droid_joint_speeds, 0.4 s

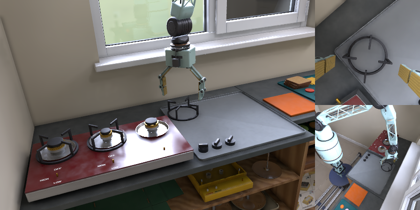R joints 71 62 100 2 19 63, 291 -735 858, 1 1 -100, -70 71 1, 176. Torso joints 333. Base. Camera 749 416 1409, -25 -87 -43, -95 31 -7

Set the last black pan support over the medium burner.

[0.02, 0.02, -0.02, 0.05, 0.00, -0.05, 0.00, 0.000, 0.000, 0.000, 0.000]
